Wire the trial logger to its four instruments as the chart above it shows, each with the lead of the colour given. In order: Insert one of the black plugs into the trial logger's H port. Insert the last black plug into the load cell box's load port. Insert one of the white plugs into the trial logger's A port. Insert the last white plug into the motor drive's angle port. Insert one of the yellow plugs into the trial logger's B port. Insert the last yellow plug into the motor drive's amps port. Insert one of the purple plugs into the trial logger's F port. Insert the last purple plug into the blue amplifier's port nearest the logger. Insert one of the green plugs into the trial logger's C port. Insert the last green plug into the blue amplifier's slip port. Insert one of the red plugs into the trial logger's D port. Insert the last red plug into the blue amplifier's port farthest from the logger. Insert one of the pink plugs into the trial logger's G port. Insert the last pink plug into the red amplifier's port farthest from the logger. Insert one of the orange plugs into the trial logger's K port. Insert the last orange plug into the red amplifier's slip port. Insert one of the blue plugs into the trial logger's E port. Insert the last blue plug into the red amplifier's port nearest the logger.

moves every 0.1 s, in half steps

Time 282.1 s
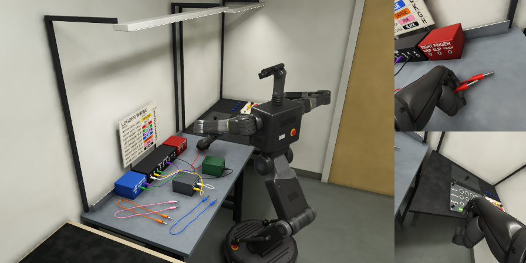C525 R629740813500600500434500575016t517525606i517569607m506544574r490540566l478539560e717681764 L507784767498595531600499509000t518464605i518442607m507457564r491459557l479459552e503704692

L499462499m500499498r499499499l500499499e492476500
L500450497e489466501
L500440497
L500438497m500499500r500498499l500499499
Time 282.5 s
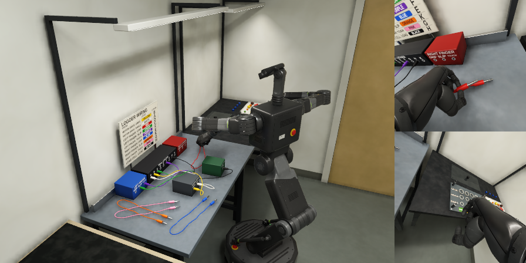C525 R629740813500600500434500575016t517525606i517569607m506544574r490540566l478539560e717681764 L507774767498595531600499509000t518464605i518442607m507456563r490458557l478458552e500699691

L499442499
L499456499
L500470497
L500482497
